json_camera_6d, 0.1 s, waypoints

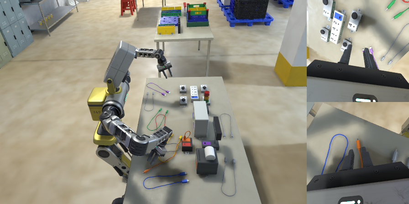R -17 362 1407, -45 87 21, -58 -46 67, 23. L 126 -214 1878, 39 75 53, -92 37 15, 34. Base. Camera 1208, -7 -80 -60
{"right": {"position": [-0.017, 0.362, 1.407], "rotation": [-0.682, -0.178, -0.709, -0.580, -0.459, 0.673], "gripper": 0.023}, "left": {"position": [0.126, -0.214, 1.878], "rotation": [0.082, 0.547, -0.833, -0.915, 0.372, 0.155], "gripper": 0.034}, "base": [0.000, 0.000, 0.000]}

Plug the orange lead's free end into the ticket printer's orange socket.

{"right": {"position": [-0.039, 0.407, 1.416], "rotation": [-0.682, -0.178, -0.710, -0.581, -0.459, 0.672], "gripper": 0.023}, "left": {"position": [0.125, -0.213, 1.878], "rotation": [0.084, 0.550, -0.831, -0.917, 0.369, 0.151], "gripper": 0.034}, "base": [0.001, 0.000, -0.001]}
